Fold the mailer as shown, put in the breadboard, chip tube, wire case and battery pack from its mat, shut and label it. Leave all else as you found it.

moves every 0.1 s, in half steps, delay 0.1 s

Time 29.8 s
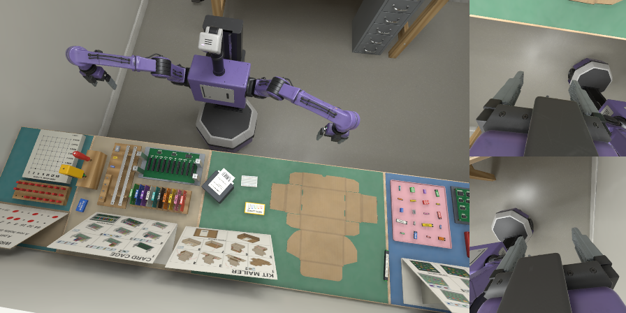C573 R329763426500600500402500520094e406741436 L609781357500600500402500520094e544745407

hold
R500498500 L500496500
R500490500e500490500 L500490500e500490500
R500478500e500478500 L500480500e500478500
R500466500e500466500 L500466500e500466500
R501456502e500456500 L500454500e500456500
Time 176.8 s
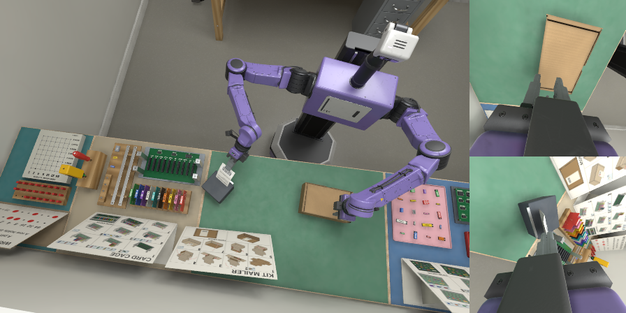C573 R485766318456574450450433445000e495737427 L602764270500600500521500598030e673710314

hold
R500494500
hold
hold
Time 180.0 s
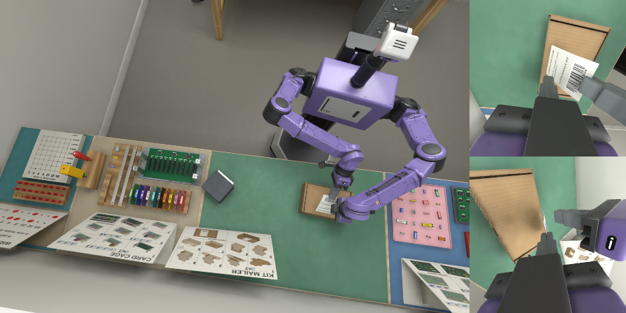C573 R598765283485574435483433428000e535712362 L601770268500600500523500597000e672713313

hold
hold
R497506499 L498502501
R496512499 L499504503
R500526511 L496514506
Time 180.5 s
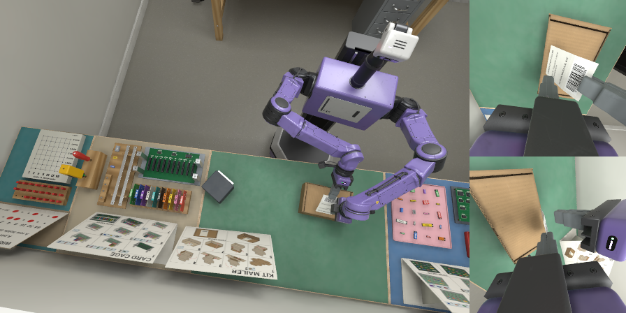C573 R598765283485574435483433428000e535712362 L601770268500600500523500597000e672713313

R503538525 L491526510
R507544536e495508498 L486540514
R508548540 L483552517
R509552537 L479560518e492524490
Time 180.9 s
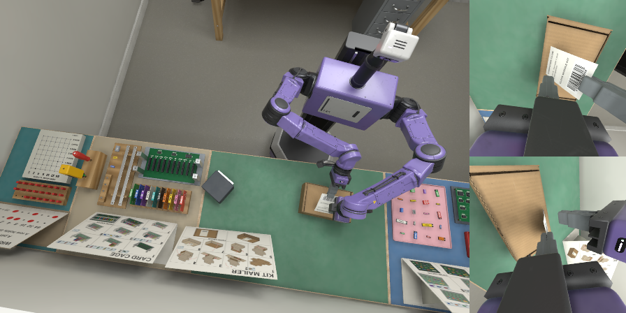C573 R598770286485574435483433428000e534713362 L600774270500600500523500597000e671714313

R507556531 L478564516
R506558523 L483562512
R504556518 L489558510
R502540512 L494548506
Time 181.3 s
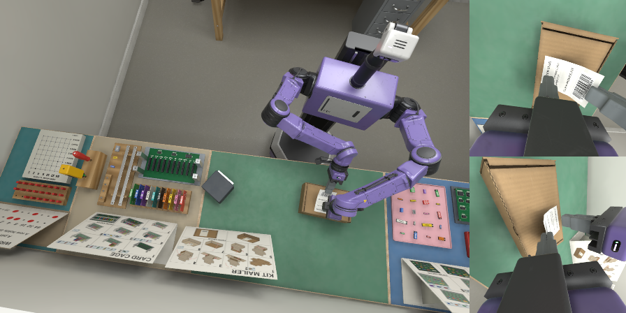C573 R600779291485574435483433428000e534715361 L597784272500600500523500597000e670717311

R502522506 L497538503
L501524502
R501502502502500499518
R501498502e497506499
